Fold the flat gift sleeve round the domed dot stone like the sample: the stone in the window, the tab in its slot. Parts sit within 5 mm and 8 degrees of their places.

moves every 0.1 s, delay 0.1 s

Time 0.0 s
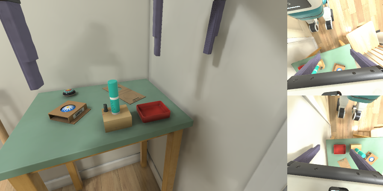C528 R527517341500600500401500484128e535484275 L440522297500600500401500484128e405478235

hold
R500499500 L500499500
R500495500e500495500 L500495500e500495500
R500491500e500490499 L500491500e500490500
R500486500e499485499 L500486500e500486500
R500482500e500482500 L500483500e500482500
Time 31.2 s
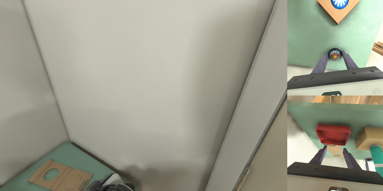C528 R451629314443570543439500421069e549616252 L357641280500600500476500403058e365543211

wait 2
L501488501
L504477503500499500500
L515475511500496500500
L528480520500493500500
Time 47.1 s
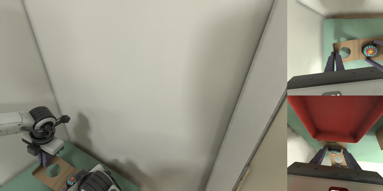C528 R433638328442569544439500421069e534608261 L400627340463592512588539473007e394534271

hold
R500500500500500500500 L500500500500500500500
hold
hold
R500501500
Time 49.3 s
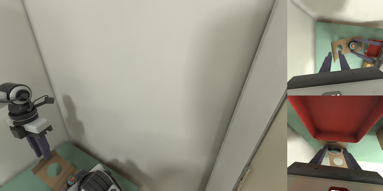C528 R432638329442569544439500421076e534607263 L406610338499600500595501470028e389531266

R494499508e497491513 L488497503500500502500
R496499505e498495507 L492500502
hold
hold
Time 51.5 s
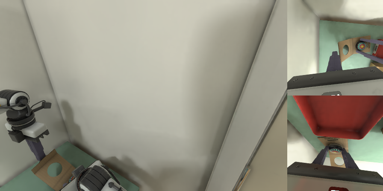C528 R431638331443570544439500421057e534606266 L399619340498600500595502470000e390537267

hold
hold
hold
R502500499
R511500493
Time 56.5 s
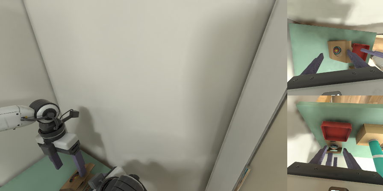C528 R454622314443570544439500421068e551614258 L434625330508600498595492471102e391538269

L502519499498500494500
L498518501498500495500
L496517501498500495500
L495515501499500496500
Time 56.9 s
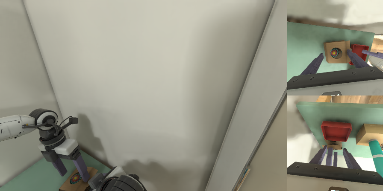C528 R454622314443570544439500421068e551614258 L435632330518598494594482471102e391544269

L494513501499500497500
L496508501
hold
hold
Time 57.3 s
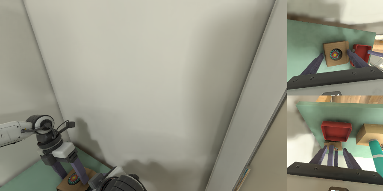C528 R454622314443570543439500421068e551614258 L434636330522597493593476471102e391547269

L499501500500500501496
hold
hold
hold
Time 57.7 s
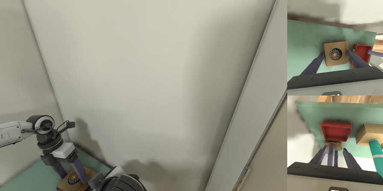C528 R453622314443570543439500421068e551614258 L433636330522597493593477471101e391547269

hold
L499501500500500500496
hold
L500500500500500500496
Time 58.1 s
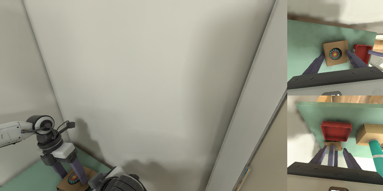C528 R454622314443570543439500421068e551614258 L433636330522597493593477471095e391547268

hold
L500500500500500500496
hold
L500500500500500500496
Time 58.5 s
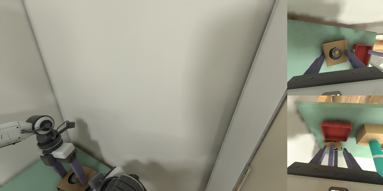C528 R454622314443570543439500421068e551614258 L433636330522597493593477471088e391547268

hold
L500499500500500501496
L501499500
hold
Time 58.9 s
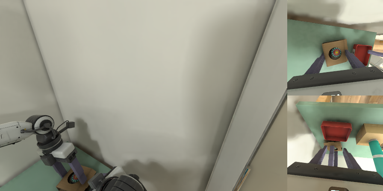C528 R454622314443570543439500421068e551614258 L433636330522597493593477471085e391547268

L501500500500500500500
L500500500500500500496
hold
L500500500500500500505
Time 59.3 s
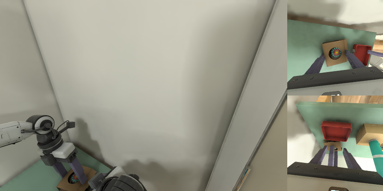C528 R454622314443570543439500421068e551614258 L434636330522597493593477471085e391547268

hold
L500499500
hold
hold
hold
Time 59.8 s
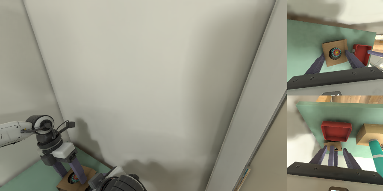C528 R454622314443570543439500421068e551614258 L434636330522597493593477471085e391546268

L500499500500500500517
hold
hold
hold
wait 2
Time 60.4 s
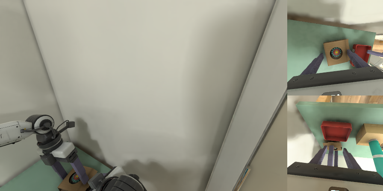C528 R454622314443570543439500421068e551614258 L434635330522597493593477471102e391546268

L500499500500500502500
L499495500501500504500
L498489501502500507500
L494483502503499508500
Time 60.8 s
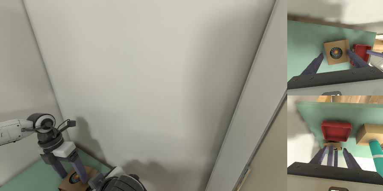C528 R454622314443570543439500421068e551614258 L433633330517598495594482471102e391544269

L491478503503500509500
L488477503502500509500
L488478503502500508500
L486480504502500507500
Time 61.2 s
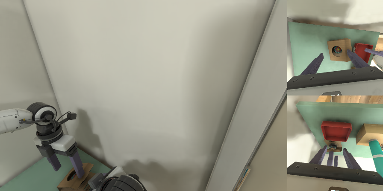C528 R453622314443570543439500421068e551614258 L429623331504600499596496471102e391537268

R497501503500500500505 L484481505502500506500
R491502510 L481483506501500505500
R485504516500500500510 L480485507
R482505520 L480487508500500501500
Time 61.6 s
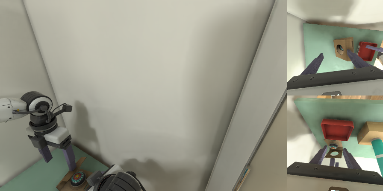C528 R450623318443570543439500421078e548612260 L421615334497600501596503471102e390533267

R481505520500500500504 L483489508
R483504519 L488490506500500499500
R488503514 L493492504500500498500
R495501507
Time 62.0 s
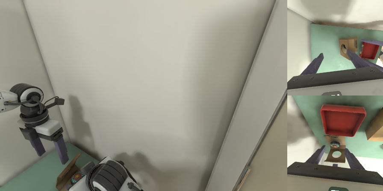C528 R443625326443570543439500421082e542609265 L415611336498600501596502471102e390532266

hold
hold
hold
R493510504
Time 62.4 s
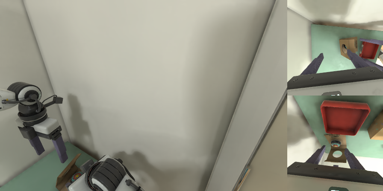C528 R443625326443570543439500421082e542609265 L415611336499600501596502471102e389532266

R487518508500500500497
R485521510
R485520510
R487517510
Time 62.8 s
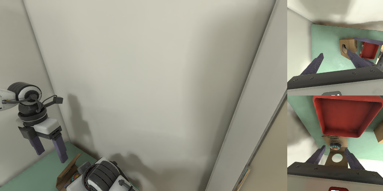C528 R436634330443570543439500421082e538607266 L415611336498600501596502471102e390532266

R489514509
R494508505
R498503501
hold
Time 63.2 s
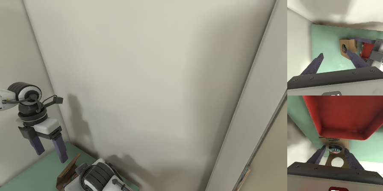C528 R433638333443570543439500421079e535606266 L415611336498600501596502471102e390532266

R500500500500500500466
hold
hold
hold
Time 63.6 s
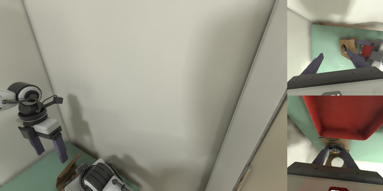C528 R433638333443570543439500421057e535606266 L415611336499600501596502471102e390532266

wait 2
R500498500
R500497499
R500497497
R500499496
R500501497
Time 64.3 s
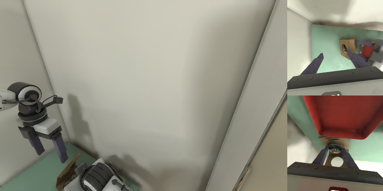C528 R433637332443570543439500421057e535606266 L415611336499600501596502471102e390532266

R500502499500500500519
R500502499
hold
hold
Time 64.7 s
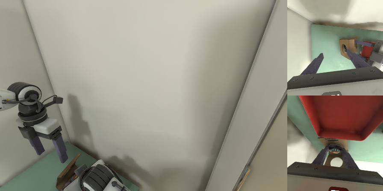C528 R433638331443570544439500421072e535606266 L415611336498600501596502471102e389532266

hold
hold
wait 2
R509490494 L506500499500500500508
R518479487 L512501497
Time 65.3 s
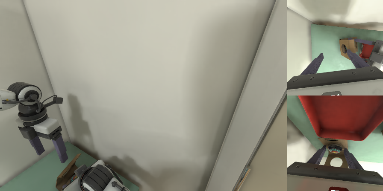C528 R434637331443570543439500421076e537607265 L415611336499600501596502471102e390532266

R526473481 L516503495500501500500
R530472476 L516507495
R534473473 L515511495499500498500
R535476473 L515513495499500496500
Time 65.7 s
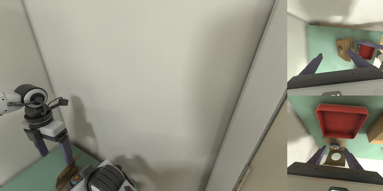C528 R445625322443570544439500421076e546612261 L422613334499600501595501470110e390533267

R529481477 L516516495498500495500
R520486483 L516519495498500495500
R511493492 L516521495498500494500e502510503
R504498498 L515523495498500493500e501511502
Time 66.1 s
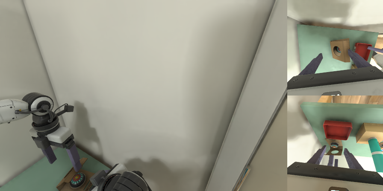C528 R457618313443569544439500421076e552614258 L429620332506600498595493470110e391537269

L513525496498500492500
L511525497498500492500
L508521498498500493500
L505517498498500495500
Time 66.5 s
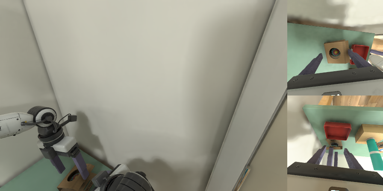C528 R457618313443570543439500421076e552614258 L435631330518598495594481471110e391544269

L503510499499500497500
hold
hold
hold
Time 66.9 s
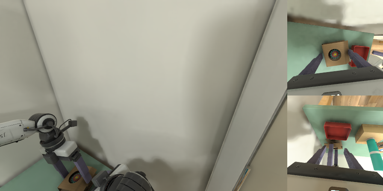C528 R457618313443570543439500421076e552614258 L436635330522597493593477471110e392546269

L499501500500500500497
L498502501
L497503501
L498503501
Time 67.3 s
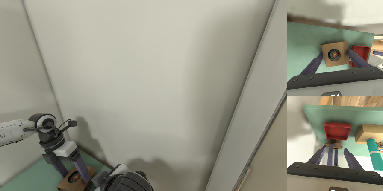C528 R457618313443570543439500421076e552614258 L435635330522597493593477471107e392547269

hold
L499501500
L499500500500500500496
hold
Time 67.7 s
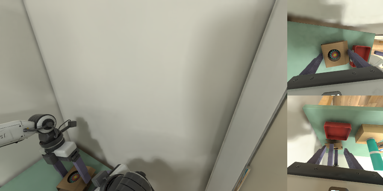C528 R457618313443570543439500421076e552614258 L435636331522597493593476471103e392547269

L500500500500500501496
hold
L500500500500500500496
hold
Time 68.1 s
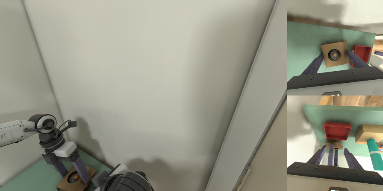C528 R457618313443570543439500421076e552614258 L435636330522597493593477471095e392547269

L500500500500500500496
hold
L500500500500500500496
hold
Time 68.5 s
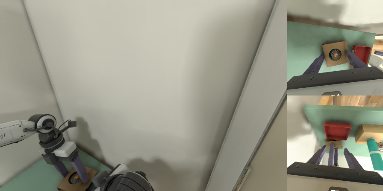C528 R457618313443570543439500421076e552614258 L435636330522597493593477471088e392547269

L500500500500500500496
hold
L500500500500500500496
hold
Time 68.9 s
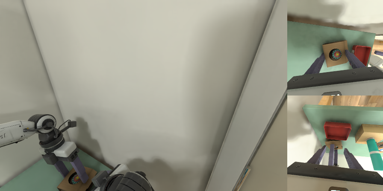C528 R457618313443570543439500421076e552614258 L434636330522597493593477471085e392547269

L500500500500500500496
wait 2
R491503503501499501460
R482507506502498502460
R473510510503497503460
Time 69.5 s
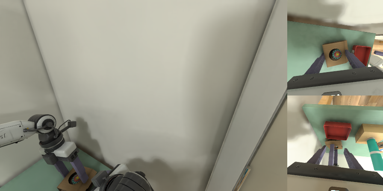C528 R454619314442569544440500420076e550614259 L434636330522597493593477471085e392547269

R468513512503496504500 L500499500500500500505
R471516511503497504460
R477517509502498503460
R486516506501499502463
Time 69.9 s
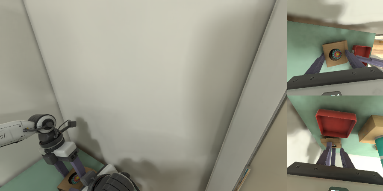C528 R442625319437564543444501417036e546612260 L435636330522597493593476471085e392547269

R493515504
R495510502 L505499499500501500500
L500500500
R500500500
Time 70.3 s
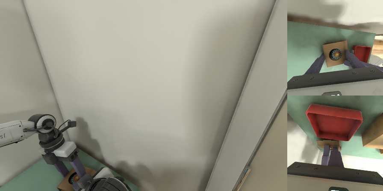C528 R439630320436563544444500417000e546612259 L435636330522597493593477471085e392547269

hold
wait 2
L500500500500500500533
hold
hold
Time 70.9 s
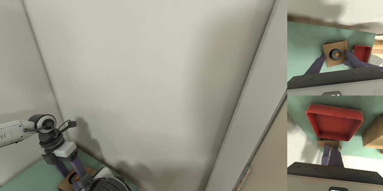C528 R439630320436563543444500417000e546612259 L435636331522597493593476471097e392547269

hold
hold
hold
L503500500501500502500
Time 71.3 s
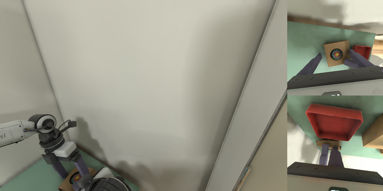C528 R439630320436563543444500417000e546613259 L435636331522597493593477471118e392547269

L507499500502500504500
L508500499502500506500
L506503499502500507500
L504506499502500507500
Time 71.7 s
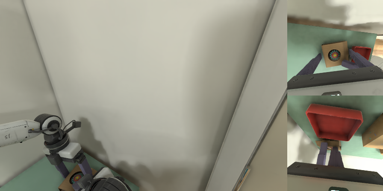C528 R439630320436563543444500417000e546613259 L437636330514599496594485470118e393545271

L502506500502500507500
L500505500502500507500
L499504501502500507500
L499504500502500505500
